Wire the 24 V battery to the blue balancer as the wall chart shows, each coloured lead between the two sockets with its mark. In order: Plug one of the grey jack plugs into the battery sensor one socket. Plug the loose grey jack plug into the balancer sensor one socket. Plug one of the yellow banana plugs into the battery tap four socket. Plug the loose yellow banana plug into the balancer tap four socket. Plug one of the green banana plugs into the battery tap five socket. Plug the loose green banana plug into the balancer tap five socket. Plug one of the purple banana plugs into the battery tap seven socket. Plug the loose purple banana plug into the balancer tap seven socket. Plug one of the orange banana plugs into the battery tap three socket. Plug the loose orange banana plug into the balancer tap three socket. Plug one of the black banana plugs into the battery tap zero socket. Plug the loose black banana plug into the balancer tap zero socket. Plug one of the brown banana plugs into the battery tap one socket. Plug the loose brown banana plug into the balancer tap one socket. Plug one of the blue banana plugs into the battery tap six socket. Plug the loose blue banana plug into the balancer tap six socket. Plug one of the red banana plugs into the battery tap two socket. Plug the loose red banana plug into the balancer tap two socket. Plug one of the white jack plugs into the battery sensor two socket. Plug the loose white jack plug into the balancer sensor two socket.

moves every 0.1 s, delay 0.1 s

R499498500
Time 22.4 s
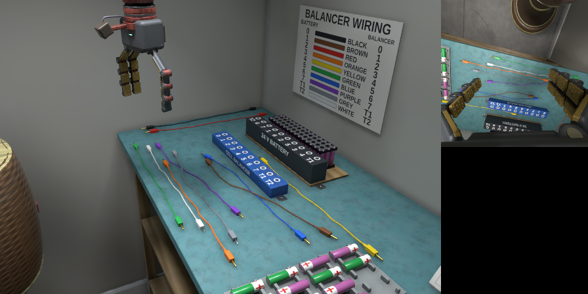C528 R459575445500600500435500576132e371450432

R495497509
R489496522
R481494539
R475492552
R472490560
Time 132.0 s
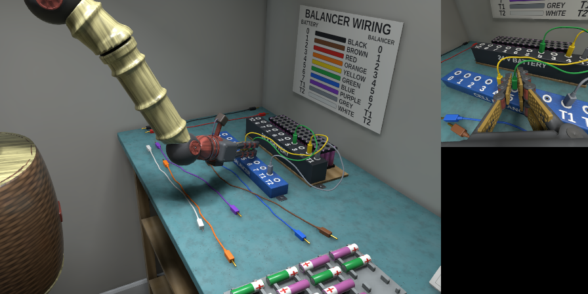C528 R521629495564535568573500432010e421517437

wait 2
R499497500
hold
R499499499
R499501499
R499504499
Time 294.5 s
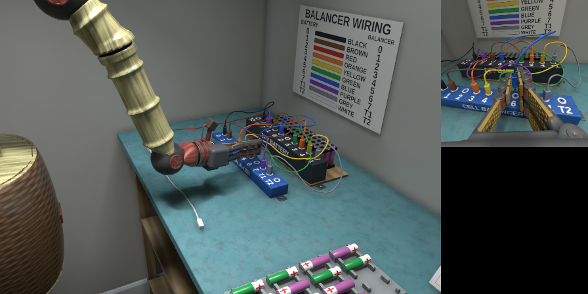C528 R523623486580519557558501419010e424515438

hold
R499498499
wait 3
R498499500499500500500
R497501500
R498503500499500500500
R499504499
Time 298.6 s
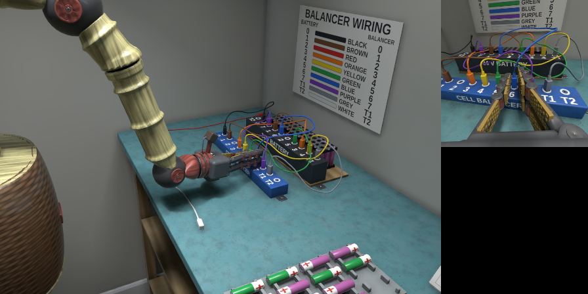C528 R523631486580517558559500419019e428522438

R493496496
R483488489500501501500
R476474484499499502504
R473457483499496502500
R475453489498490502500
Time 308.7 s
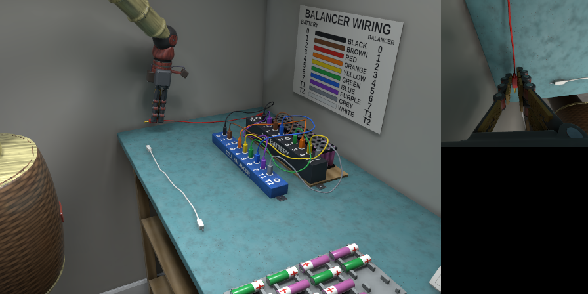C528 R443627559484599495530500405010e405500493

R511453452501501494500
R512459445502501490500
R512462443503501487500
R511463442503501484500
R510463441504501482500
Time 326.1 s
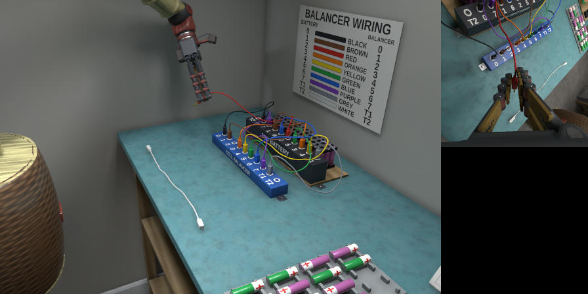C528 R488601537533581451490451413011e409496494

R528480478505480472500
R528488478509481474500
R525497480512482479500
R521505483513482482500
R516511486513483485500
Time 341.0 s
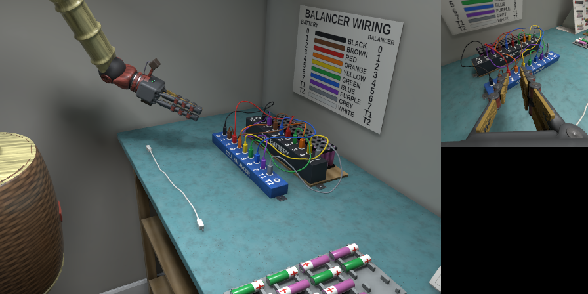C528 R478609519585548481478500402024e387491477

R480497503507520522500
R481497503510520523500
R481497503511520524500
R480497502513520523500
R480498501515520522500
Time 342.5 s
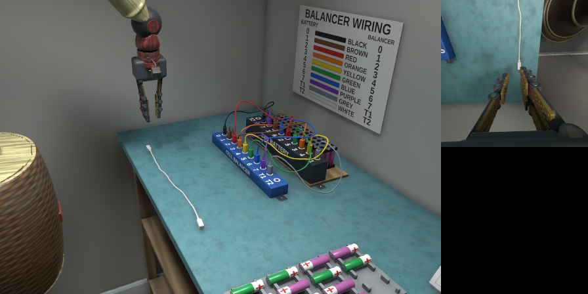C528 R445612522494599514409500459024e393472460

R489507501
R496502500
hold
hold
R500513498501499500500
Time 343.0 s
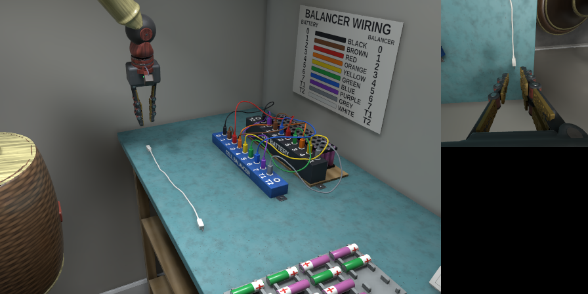C528 R441615523493598517408500461024e392472459

R500530498
R501549497500498500500
R502554498500497499500
R501545497
R500529498
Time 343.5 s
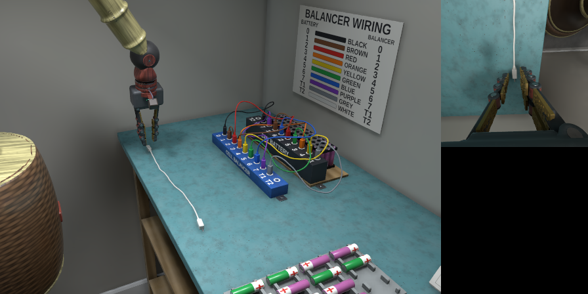C528 R442635523492598516409500458024e399482465

R499513498
R498506497500500500476
R500501499
hold
hold
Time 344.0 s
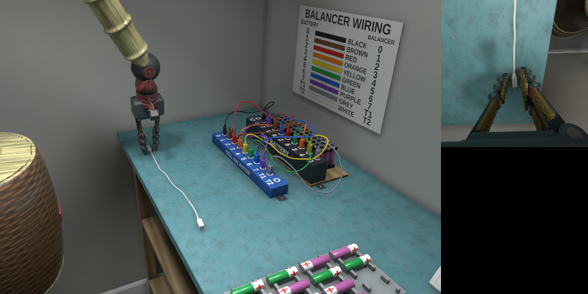C528 R441640522492598516409500458024e403487468

hold
hold
R500500499
hold
hold
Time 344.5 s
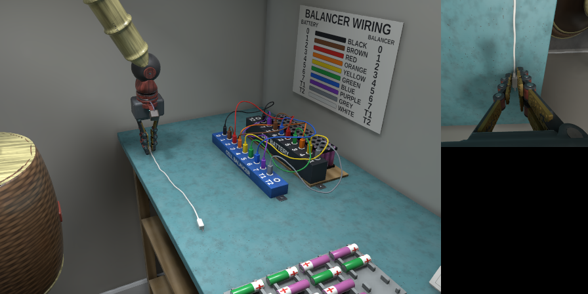C528 R441641522492598516409500458011e403487468

hold
hold
hold
R500486499
R501470498
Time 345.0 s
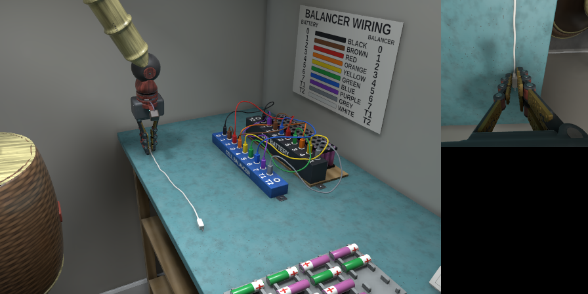C528 R441641522492598516409500458010e403487468

R504451495499499499500
R508443489497497498500
R517441483493494497500
R525445478488490495500
R534450479484486491500
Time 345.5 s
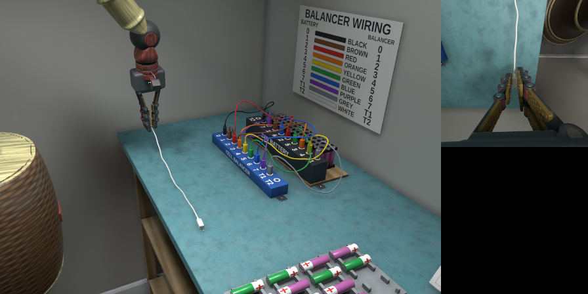C528 R448613517496600508413501450010e395472459

R540454484481483487500
R545460495479482485500
R548467505480481483500
R549476516481480481500
R549482523483480479500
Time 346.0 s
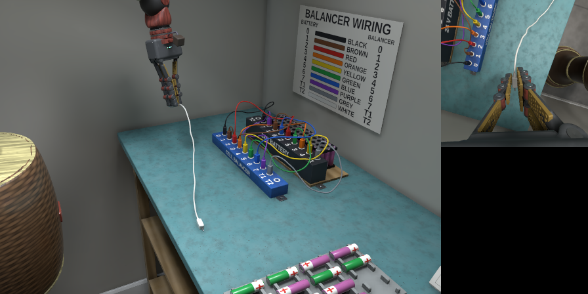C528 R468597515519596481431500428010e395470463

R548486528485480478500
R546489529486480477500
R546490528488480476500
R546491528490480475500
R545491528491480475500
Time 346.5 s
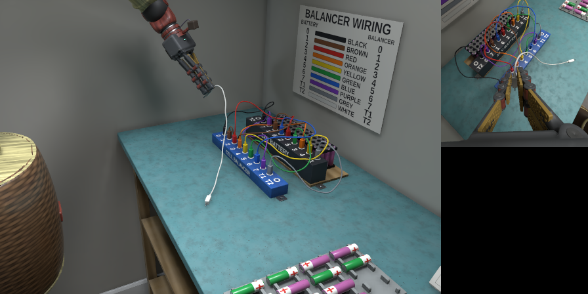C528 R492591529560575473459500409010e397479477

R544491527493480475500
R543492526495480476500
R542493525497481476500
R543499525498482477500
R543509525499483478500
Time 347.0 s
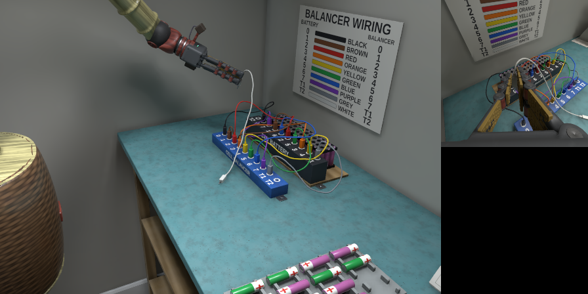C528 R515588543590542491490500400010e401491483

R536529519500485482500
R524547512501488486500
R512552504501492491500
R504545500
R500529498
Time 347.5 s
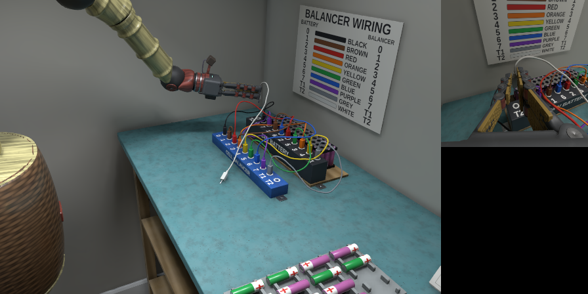C528 R529607551598519509509499400010e412516488

R499517498
R500509498
R501506499
R500504499
hold
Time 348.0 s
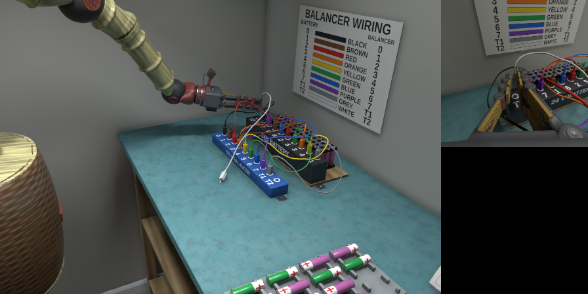C528 R529615550598519510510500400010e414524489

hold
hold
hold
hold
hold
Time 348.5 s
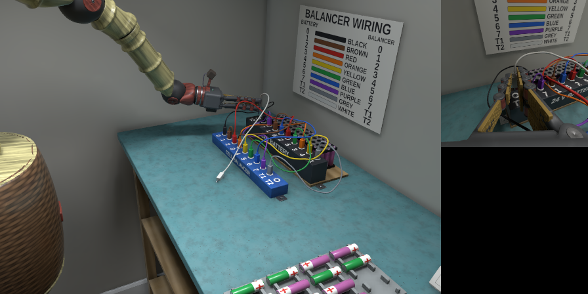C528 R529615550598519510510500401010e414524490

hold
R499498498
R498499497499500500500
R498501497
R499503498
R499504499
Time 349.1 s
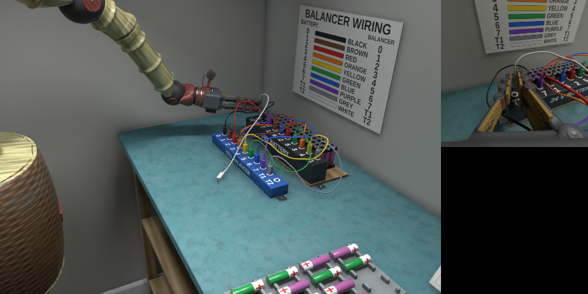C528 R529616550598519510510499401010e414525490

R499504499
R499504499
R500504498
R500504498
R499504498
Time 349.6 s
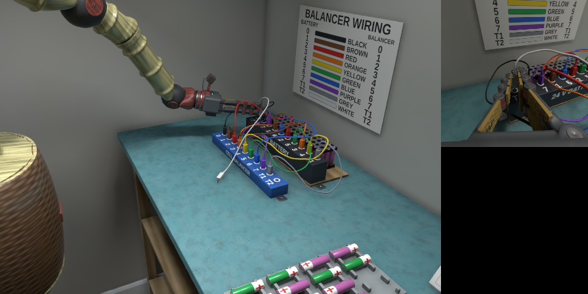C528 R529619550598519510510499401010e415527490

R499505498
R499506498
R499506498
R499507498
R498509498
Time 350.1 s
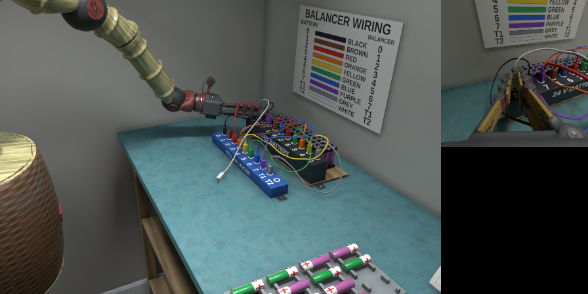C528 R529621550598518510510499400010e415529491

R498510498
R498510498
R498511498
R498514498
R498516497
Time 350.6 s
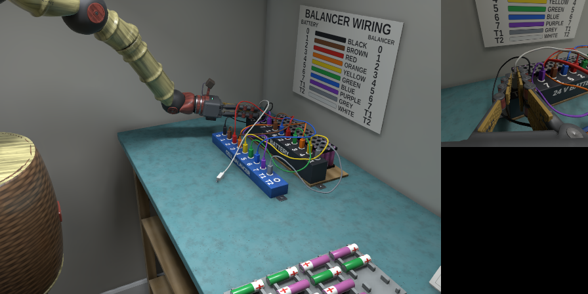C528 R529622550598516509510499400010e416531492

R500499499500500501500
R500499498500499502500
hold
hold
hold
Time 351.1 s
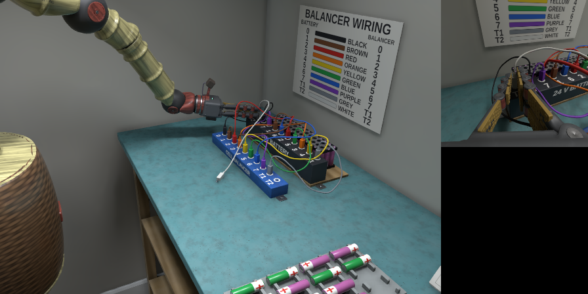C528 R529622550598517510510499401010e415530491

hold
R499499498500500502500
R499498498
hold
hold
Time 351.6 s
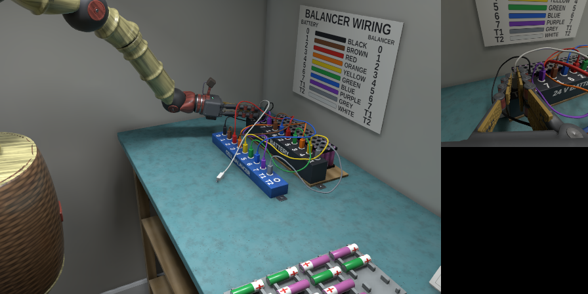C528 R529622550598518510510499401010e415529491

hold
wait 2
R498498498500500500510
R498498498500500500508
hold
hold
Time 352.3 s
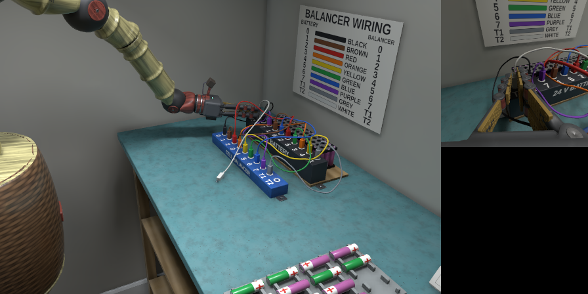C528 R529622550598518510510499401010e415530491

hold
hold
hold
hold
R494495498
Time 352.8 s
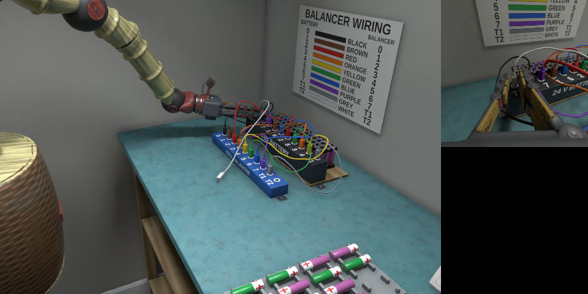C528 R529622550598518510510498401019e415529491

R482488496501500500500
R472476495502502501521
R470460495501505502500
R476454495500510505500
R483462492500517509500
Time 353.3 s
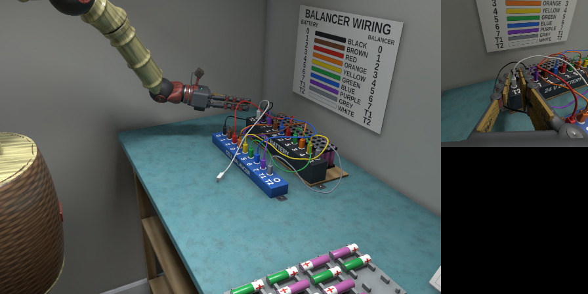C528 R518611548598520506506500400019e409520490

R489476489501523513500
R492485488503527515500
R495489487504529515500
R495491486505530515500
R496493485507530514500
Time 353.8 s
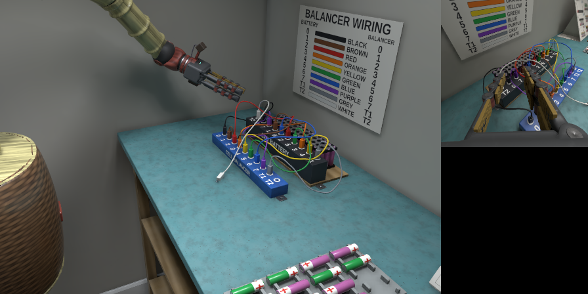C528 R513601542582544464460500408040e408508497

R497493485508531513500
R497495485509531511500
R498497485509531510500
R498498485510531509500
R498497484511531508500
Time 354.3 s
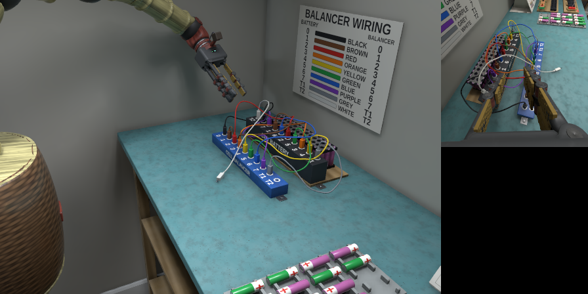C528 R512600537549563439422501438040e417513501

R498497483512531506500
R498497482512532504500
R497498482512532503500
R497499482513531502500
R496498482513531501500
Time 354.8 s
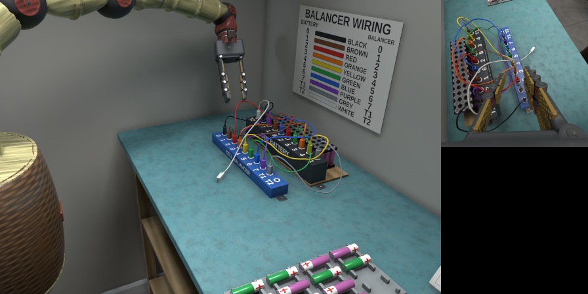C528 R512600529508579439401501488040e431523499

R495497482513531500500
R495498482513531498500
R495498482513531496500
R494498483512531495500
R494498484512531494500
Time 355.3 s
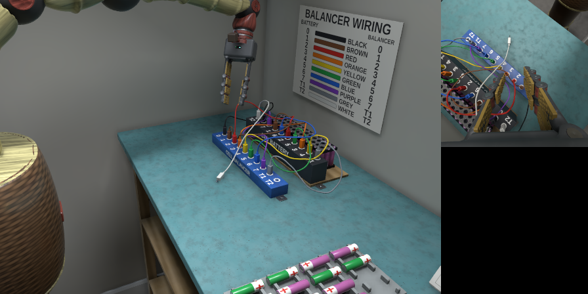C528 R510600521483590461409501541040e438517487

R494499484511531493500
R494499484510531492500
R493498484509530491500
R493499485508530490500
R492498486507531489500
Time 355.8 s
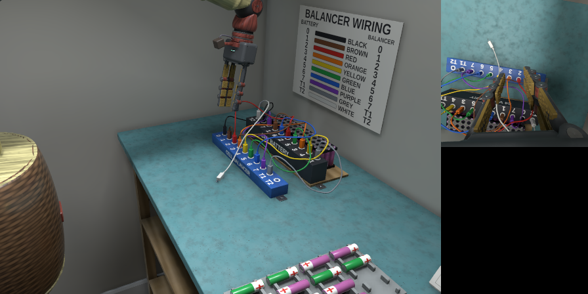C528 R507600514483598488444501583040e434500472

R493499486505531489500
R493499487504530488500
R494500488502530489500
R494499488501531489500
R494499488500532490500
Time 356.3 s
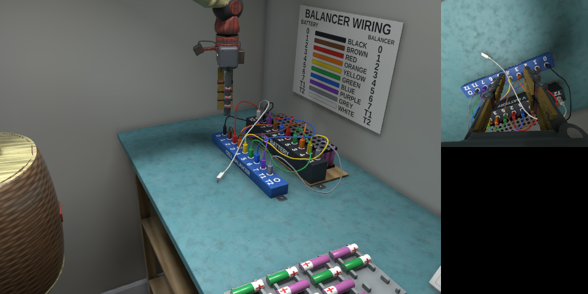C528 R503601507502600500502500600040e419486460

R494500488499532491500
R495500489498532493500
R496499489497532494500
R497499488497533495500
R498499487498533496500
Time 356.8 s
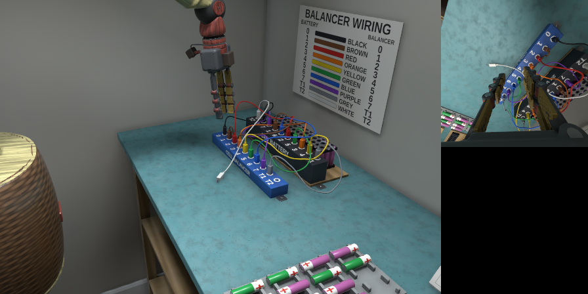C528 R501602503512599492551500586040e414483459

R497500487498533498500
R498500487499533499500
R498500487499533500500
R499499485500533500500
R498500483500534500500
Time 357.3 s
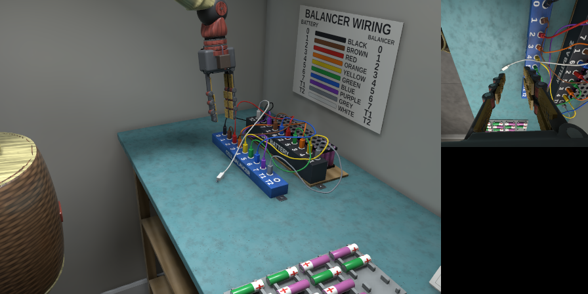C528 R501602497508598483590500543040e415484460

R498501481500534500500
R497502479500533500500
R496504475500531500500
R495507471500528500500
R494509471500522500500
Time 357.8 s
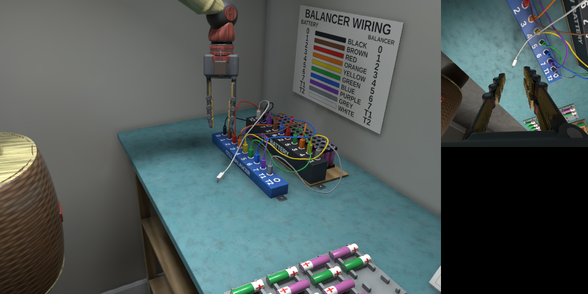C528 R499604486497598482599500487040e418485457

R494510474500513500500
R495508481500506500500
R497504490
Re495519497
hold
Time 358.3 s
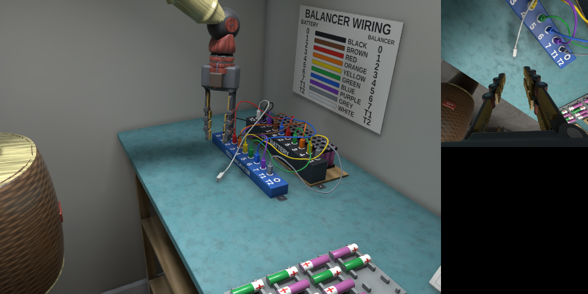C528 R498609477494598483595501470040e419485452

R499498499
hold
R500504500500501499485e504510503
R502515504500502499500
R503531508500505500500
R507542512500509500500
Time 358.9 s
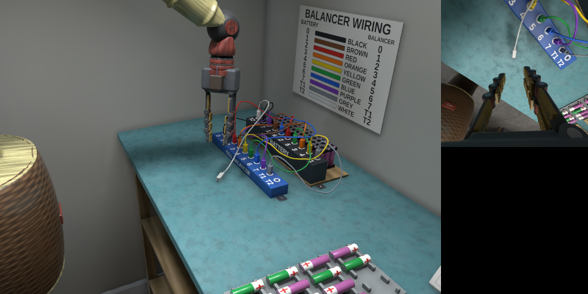C528 R498612478494598482595500469040e419489453

R507552512500511500500
R504553508501510499500
R501544504501507499500
R499529500
R499515499
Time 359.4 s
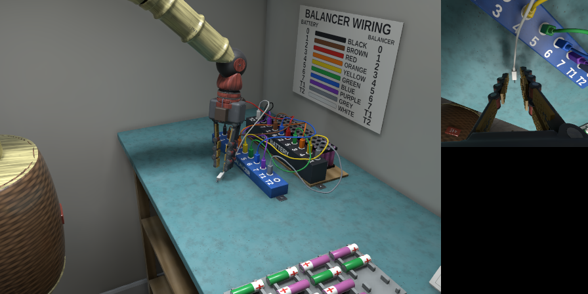C528 R501636483491598483589501454025e430504459

R499507499
R500503499
hold
hold
R500500499500500500475
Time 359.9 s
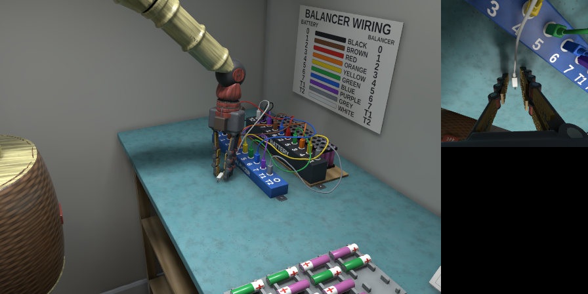C528 R501640483491598484589500454024e431507459

hold
hold
hold
hold
hold
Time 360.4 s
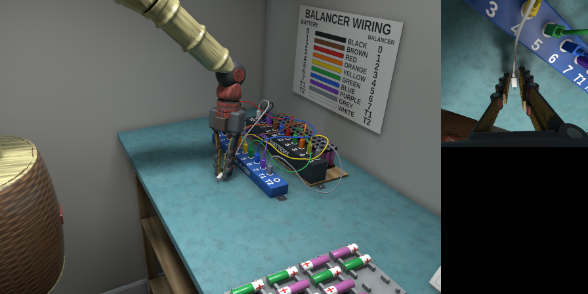C528 R501641483492598483589500453012e431507459

hold
hold
hold
hold
hold
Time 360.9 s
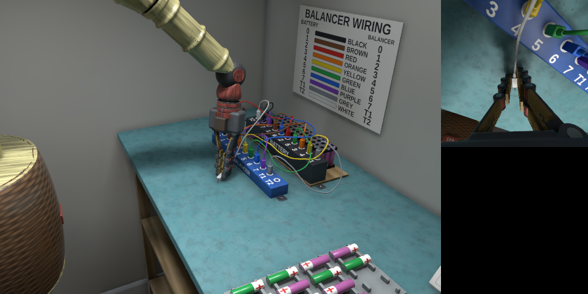C528 R501641483492598483589500454011e431507459

hold
R499483499
R499466499501500499500
R500446499505500497500
R498438496509500496500
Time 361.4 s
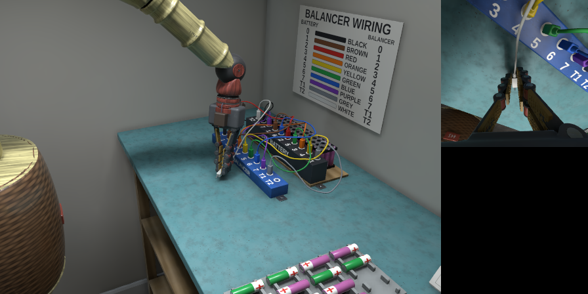C528 R501635483492598484589499454010e429503458

R502434493517500492500
R507437490525500488500
R514446485529501486500
R521455482529503486500e476480462
R527467480527504486500e487492468
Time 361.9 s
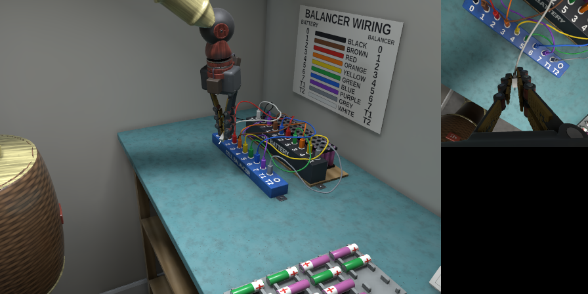C528 R503605480509598516588499453010e411481442

R531475479525506486500
R531483479524506486500
R531485479524507485500
R531491478524507484500
R532496478523507483500
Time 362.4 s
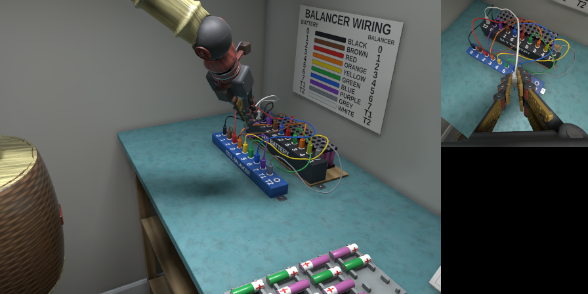C528 R518593470534577554584501446010e406483428

R531505480522507483500
R527516483522507483500
R519531488521507483500e528549488
R512542492520508483500e538548490
R507551496515507486500e543546493
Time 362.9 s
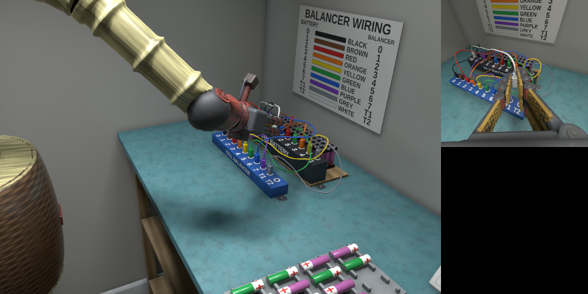C528 R532599461557540572578501437010e413503420

R502556499510506490500
R500544501506504494500
R497529502
R498514502
R497509501
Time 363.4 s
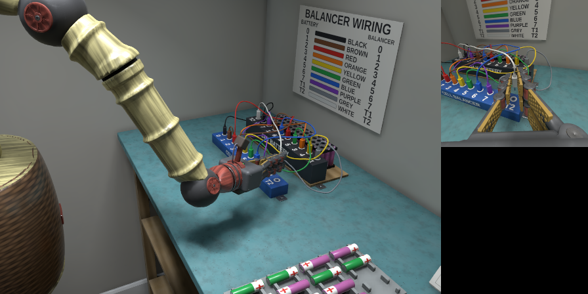C528 R535621460568518571572500431010e427523417

hold
R499501500
hold
hold
hold
